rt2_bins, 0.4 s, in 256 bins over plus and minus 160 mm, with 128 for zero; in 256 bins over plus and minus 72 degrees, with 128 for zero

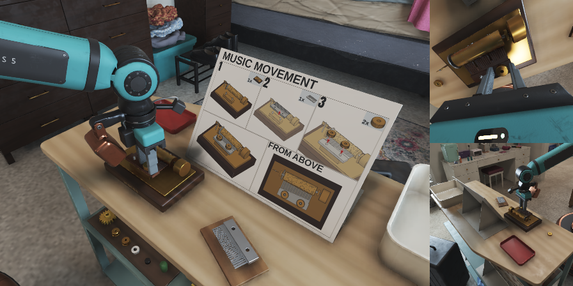R 664 -162 838, 0 0 -100, -5 -100 0, 33. Camera 443 -643 1304, 52 59 -62, 75 -66 1

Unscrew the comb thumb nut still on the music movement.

0 128 128 127 128 128 131 254
